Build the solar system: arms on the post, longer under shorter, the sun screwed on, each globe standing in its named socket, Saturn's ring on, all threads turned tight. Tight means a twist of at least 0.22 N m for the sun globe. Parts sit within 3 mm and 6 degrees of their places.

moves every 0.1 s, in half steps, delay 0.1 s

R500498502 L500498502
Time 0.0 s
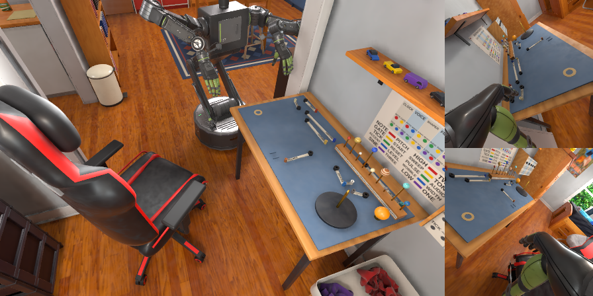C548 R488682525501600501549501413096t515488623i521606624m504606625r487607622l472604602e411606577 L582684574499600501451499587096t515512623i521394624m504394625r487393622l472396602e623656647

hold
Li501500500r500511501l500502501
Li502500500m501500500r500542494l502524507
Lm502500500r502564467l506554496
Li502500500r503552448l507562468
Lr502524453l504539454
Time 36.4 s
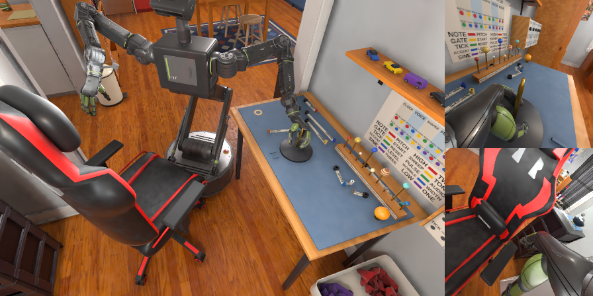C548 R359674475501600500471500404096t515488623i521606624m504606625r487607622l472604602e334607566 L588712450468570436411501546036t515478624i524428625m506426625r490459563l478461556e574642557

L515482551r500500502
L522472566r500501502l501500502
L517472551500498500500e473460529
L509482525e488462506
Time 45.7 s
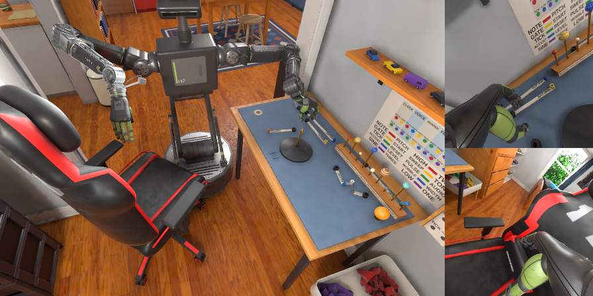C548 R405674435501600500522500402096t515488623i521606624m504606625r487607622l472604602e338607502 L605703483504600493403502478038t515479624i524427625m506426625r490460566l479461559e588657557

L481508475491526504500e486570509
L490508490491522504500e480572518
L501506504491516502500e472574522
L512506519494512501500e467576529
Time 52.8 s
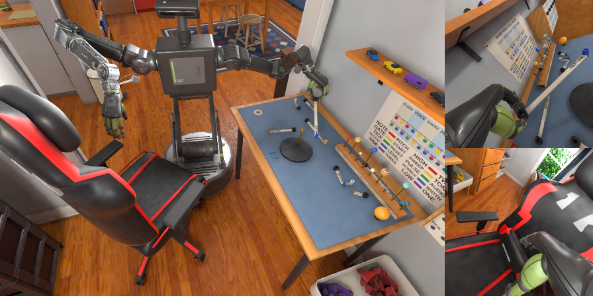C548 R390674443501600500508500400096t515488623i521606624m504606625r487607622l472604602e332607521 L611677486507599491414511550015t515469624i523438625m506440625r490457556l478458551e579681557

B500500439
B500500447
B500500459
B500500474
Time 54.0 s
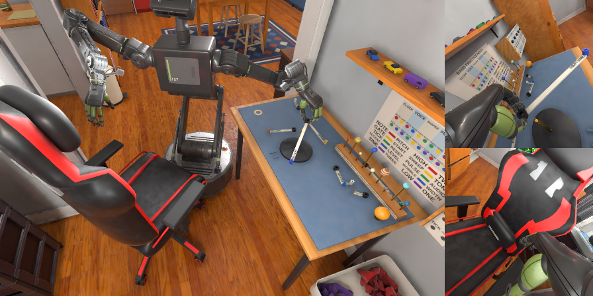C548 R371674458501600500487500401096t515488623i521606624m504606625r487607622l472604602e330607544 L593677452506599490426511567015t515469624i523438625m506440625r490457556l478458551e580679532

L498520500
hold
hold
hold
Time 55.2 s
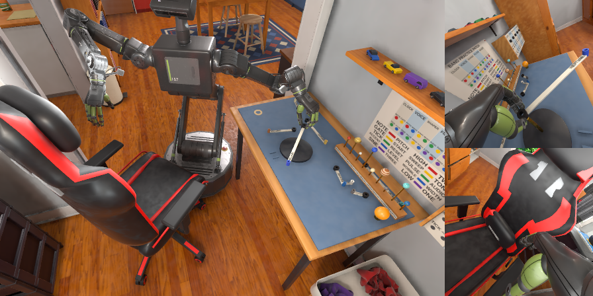C548 R371674459501600500487500401096t515488623i521606624m504606625r487607622l472604602e330607544 L591683452499598482426511566015t515469624i523438625m506440625r490457556l478458551e576686536

L497508497498500502500
L498508500
L498506500
hold
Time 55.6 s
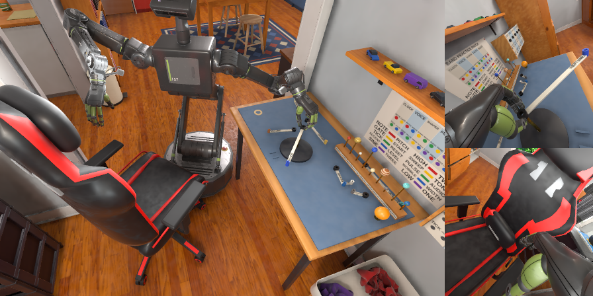C548 R371674459501600500487500401096t515488623i521606624m504606625r487607622l472604602e330607544 L591685452498598481426511566015t515469624i523438625m506440625r490457556l478458551e575688536

L500500498
hold
hold
L498512500
L498526500
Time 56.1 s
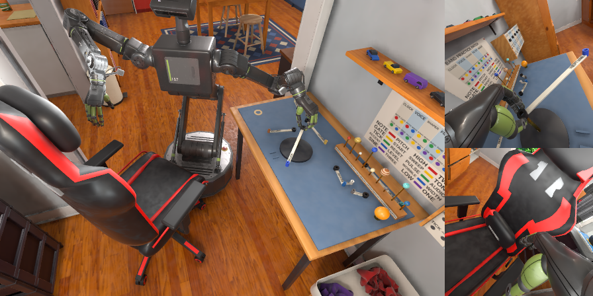C548 R371674459501600500487500401096t515488623i521606624m504606625r487607622l472604602e330607544 L591686452498598481426511566015t515469624i523438625m506440625r490457556l478458551e574688537

L500536500495500505500e481522522
L502544500488502510500
L502554502485502513500
L502560502482502514500
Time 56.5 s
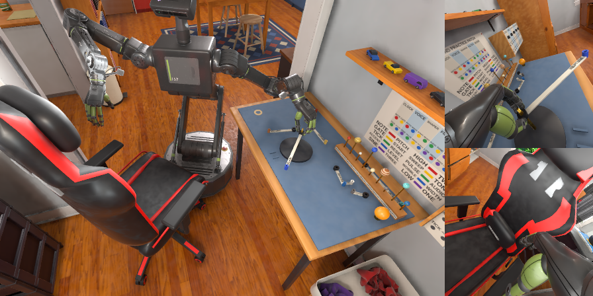C548 R371674459501600500487500401096t515488623i521606624m504606625r487607622l472604602e330606544 L591696452492596474426511566015t515468624i523438625m506440625r490457556l478458551e568696542

L502562500
L500562498i498516494
L498556498
L498548498
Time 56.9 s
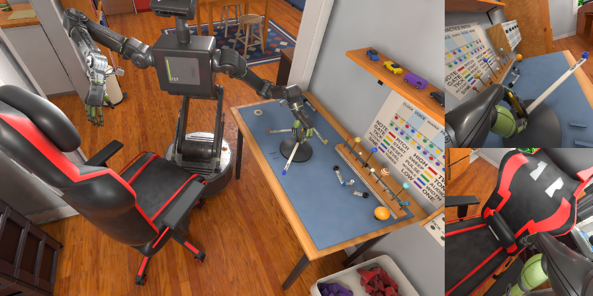C548 R371674459501600500487500401096t515488623i521606624m504606625r487607622l472604602e330606544 L591709452488595470426512566015t515468624i524438625m506440625r490457556l478458551e560703547

L498538498
L498526498
hold
hold
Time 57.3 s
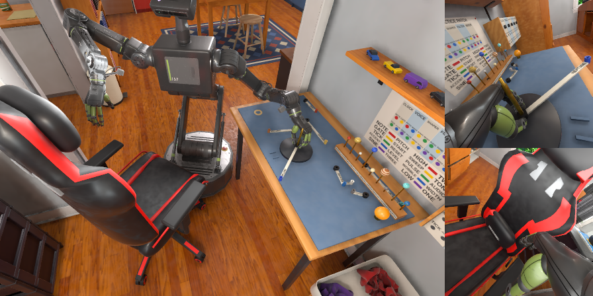C548 R371674459501600500487500401096t515488623i521606624m504606625r487607622l472604602e330606543 L591715452488595470426512566015t515468624i525438625m506439625r490457556l478458551e557705548

L500502498
hold
L498502498502500500500t502480493i498512496m499509496
Lt501493498i499504499m500503499
L500500498500500500500t500501500i500499500m500499500
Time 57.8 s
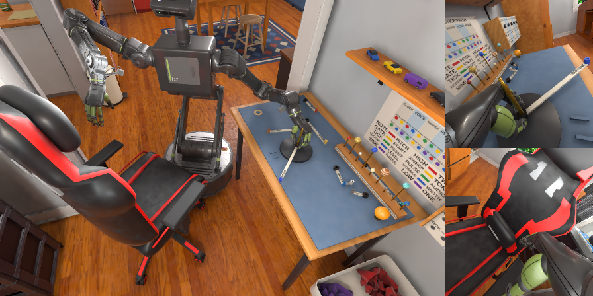C548 R371674459501600500487500401096t515488623i521606624m504606625r487607622l472604602e330606543 L591715452488595470426511566015t515468624i525437626m506439625r490457556l478458551e558704548

L500498498t500503500i500497500m500497500
L500494498t500505500i500495500m500495500
L502478500t500509500i500492499m500490500r500500503l501502502
L505458505i499494499m500492500r500501504l501503503
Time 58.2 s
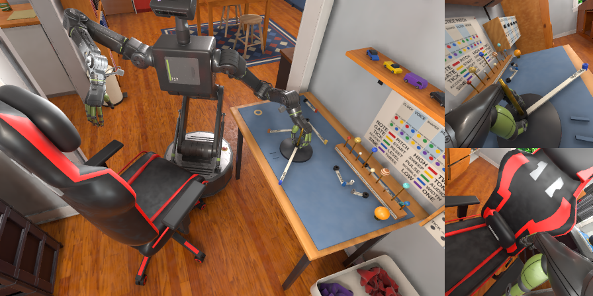C548 R371674459501600500487500401096t515488623i521606624m504606625r487607622l472604602e330606544 L591713452488595470426511566026t515474624i525432626m506433625r490458556l478459551e559704548

L516452518t500504501i499497500r500502507l500501504
L528456531t500502500i499498500m500498500r500501504l500501503e517478514
L535462543502498500500r500500504
L541462552504494499500i500499500r500500502l500500502
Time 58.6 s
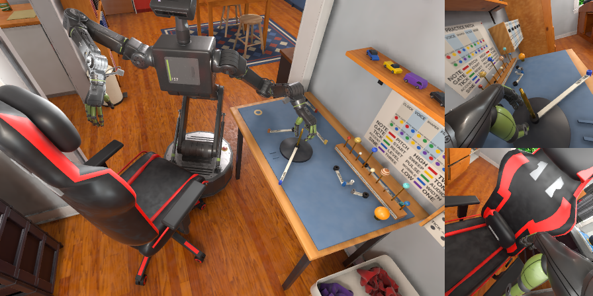C548 R371674459501600500487500401096t515488623i521606624m504606625r487607622l472604602e330607544 L597703459488595470425511565036t515479624i524428625m506428625r490459563l478461556e562700550

L543468565507488497500r500500502l500500502
L540476579511482498500r500500502
L536486586513480499500r500500502l501500502
L534492588515478497500r500501501
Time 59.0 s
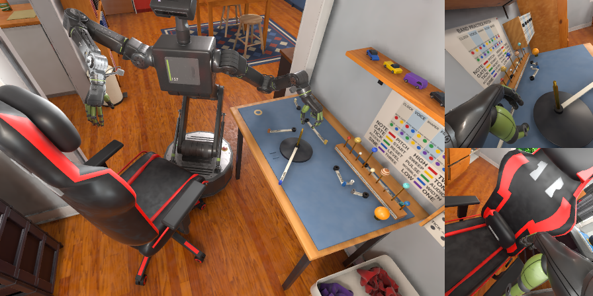C548 R371674459501600500487500401096t515488623i521606624m504606625r487607622l472604602e330607544 L606698476493597476418508557037t515479624i524427625m506428625r490459565l478461558e561697556

L529502589517476498500l500500502
L527510590516474500500l500500501
L524522585516476500500e476494542
L522534577516476502500
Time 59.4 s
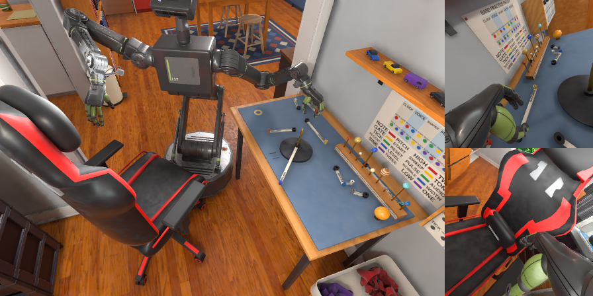C548 R371674459501600500487500401096t515488623i521606624m504606625r487607622l472604602e330607543 L613701496497599487409503541037t515479624i524427625m506428625r490460566l479461559e557696564

L516546557512480501500
L509554535510486500500
L505556513
L502550502502498500500
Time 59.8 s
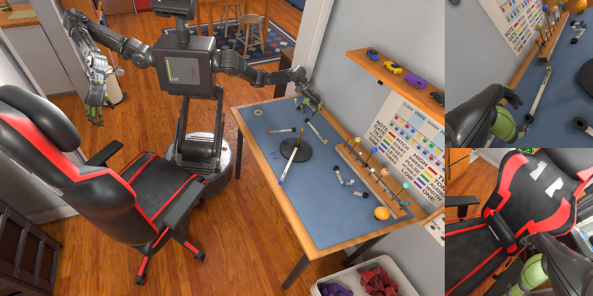C548 R371674459501600500487500401096t515488623i521606624m504606625r487607622l472604602e330607543 L616712505498600493405500531037t515479624i524427625m506428625r490460566l479461559e551698568

L498528500
L498508498
hold
hold
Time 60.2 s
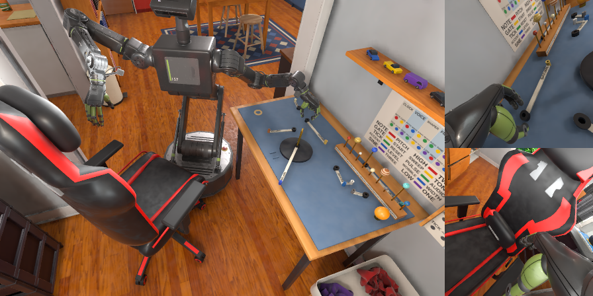C548 R371674459501600500487500401096t515488623i521606624m504606625r487607622l472604602e330607543 L616716505498600493405500531037t515479624i524427625m506428625r490460566l479461559e549700568

L500516500t500501500
L502532500t501495500i499503500m500502500
L502524500t500497500i500504500m500504500
Lt500497500i500505500m500504500
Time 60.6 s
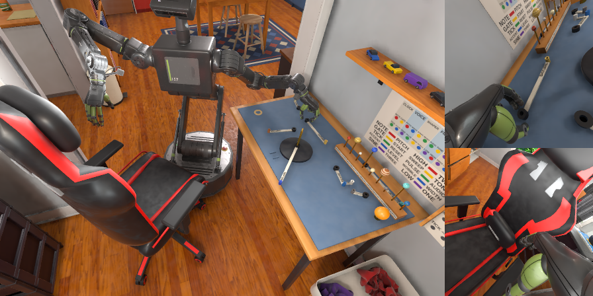C548 R371674459501600500487500401096t515488623i521606624m504606625r487607622l472604602e330607543 L616721506498600493405500531032t515476624i523430625m506430625r490460566l479461559e547701568

Lt500497500i500505500m500504500
Li500505500m500504500
Li500502500m500504500
Lt500498500i500499500m500504500
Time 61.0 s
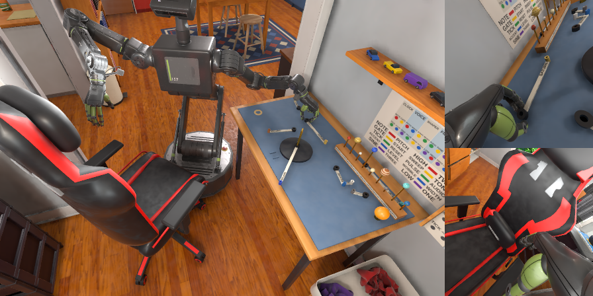C548 R371674459501600500487500401096t515488623i521606624m504606625r487607622l472604602e330607543 L616721506498600493405500531024t515474624i524435625m506435625r490460566l479461559e547701568

Lt500497500m500504500
Li500498500m500504500
Lt500497500m500504500
Lt500500501m501500500
Lt500494498i500504499m500503498r500500499l500500499
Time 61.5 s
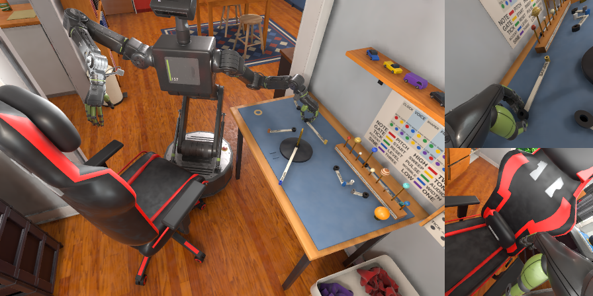C548 R371674459501600500487500401096t515488623i521606624m504606625r487607622l472604602e330607543 L616721506498600493405500531021t515472624i524433625m506439626r490460566l479461559e547701568

Lt501489497i499507499m500505498r500500497l501500497
Lm499505498
L498494498t500489498i499505499m499507498r500500497
L498468498t500487496i499507498m499507497r500500497l501500498
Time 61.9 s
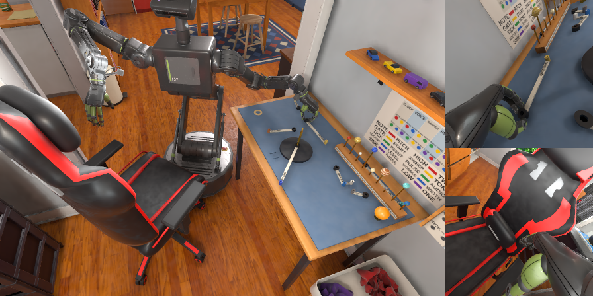C548 R371674459501600500487500401096t515488623i521606624m504606625r487607622l472604602e330607543 L616720506498600493405500531017t516469624i523436625m506440625r490460563l479461557e547701568

L500442498t501485495i499508497m500508496l500500498
L498440498500504500500t501485495m500507497r500500497l500500498
L496454499500510500500t501484495i499509497m500509497r500500497l500500498
L492466500500522500500l500499498
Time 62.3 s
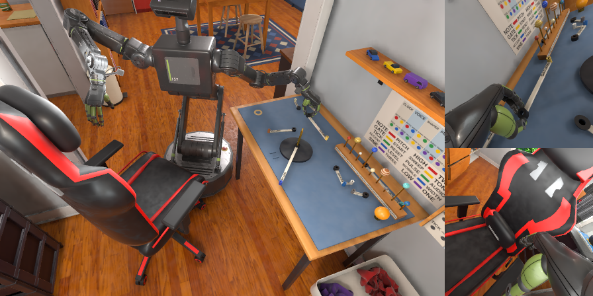C548 R371674459501600500487500401096t515488623i521606624m504606625r487607622l472604602e330607543 L616709506498600493406500534015t515468623i524436625m506440625r491460559l479461554e552697568

L486476499500532500500m500508497r499499498l500499498
L482484498500536498500
L480490500500536500500
L478492499500536500500r500499499l500499499
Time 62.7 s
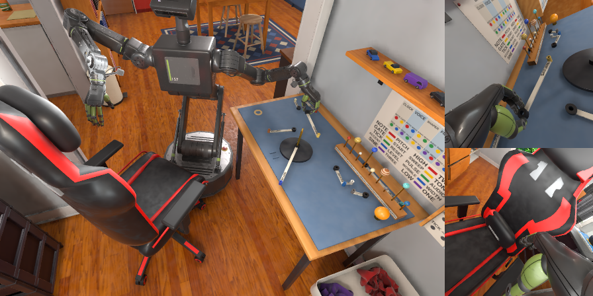C548 R371674459501600500487500401096t515488623i521606624m504606625r487607622l472604602e330607543 L612705506496600494418500557015t515468624i524436625m506441625r490459558l479460552e552695572

L478492499500536500500
L476494499500536500500
L476496499500536500500r500499499l500499499
L477498501500536500500
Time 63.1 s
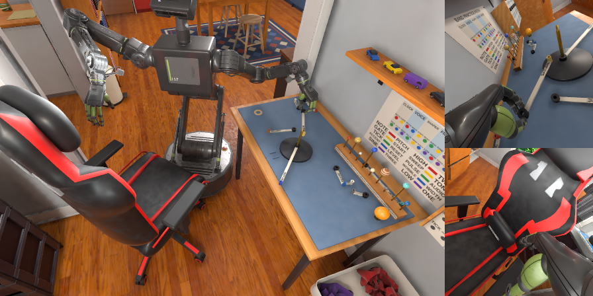C548 R371674459501600500487500401096t515488623i521606624m504606625r487607622l472604602e330607543 L607704506495600495437500578015t515468624i524436625m506441625r490459557l478459551e551694574

L477498501502536500500
L476500499502538500500
L476500499500538500500e501514486
L476500499500536502500e502518482
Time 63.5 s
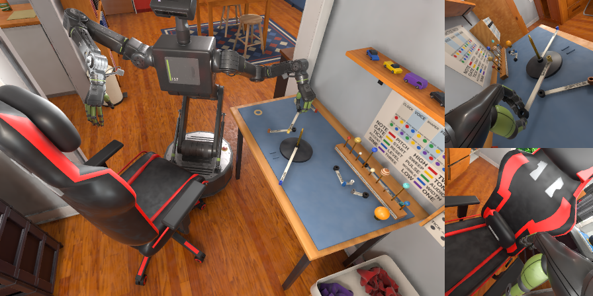C548 R371674459501600500487500401096t515488623i521606624m504606625r487607622l472604602e330607543 L602704506494600498462500592015t515468624i524436625m506441625r490458556l478458551e551694574

L476502497500536502500
L476504499500538500500
L476504499500538500500
L476506499500536500500
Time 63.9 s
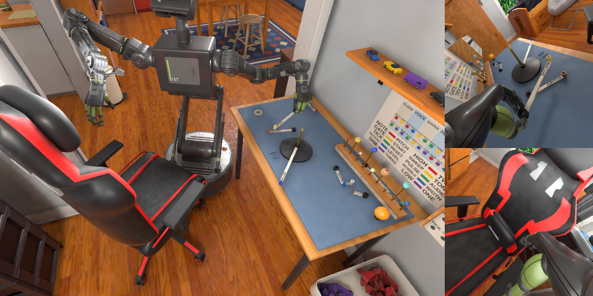C548 R371674459501600500487500401096t515488623i521606624m504606625r487607622l472604602e330607543 L596705506493600499490500599015t515468624i524436625m506441625r490458556l478458551e552694573

L478508499502536500500
L478510499502536500500
L480512498500536500500e507488504
L484516498500532500500e507488504
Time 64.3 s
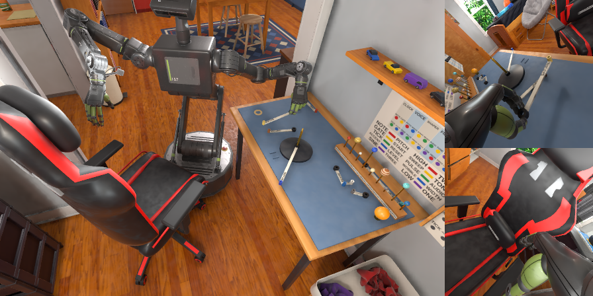C548 R371674459501600500487500401096t515488623i521606624m504606625r487607622l472604602e330607543 L592708507494600501518500598015t515468624i524436625m506441625r490458556l478458551e553692573

L488522499500528500500e504494499
L494532499500518502500
L498540498
L498528498
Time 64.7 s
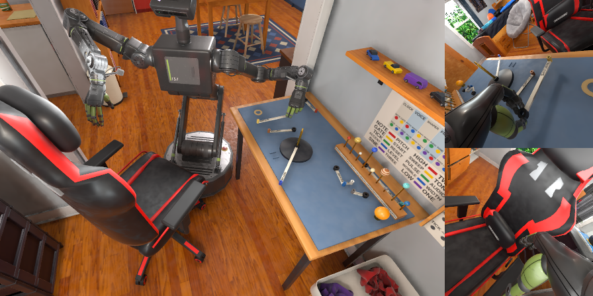C548 R371674459501600500487500401096t515488623i521606624m504606625r487607622l472604602e330606543 L590715507493600502531500595015t515468624i524436625m506441625r490458556l478458551e553693573

hold
hold
hold
L500502500
L500506500
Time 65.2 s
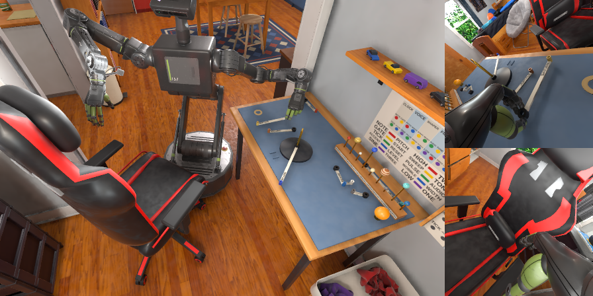C548 R371674459501600500487500401096t515488623i521606624m504606625r487607622l472604602e330606543 L590716507493600502531500595015t515468624i524436625m506441625r490458556l478458551e552694573

L500508498
L500508498
L498510500
L498510500
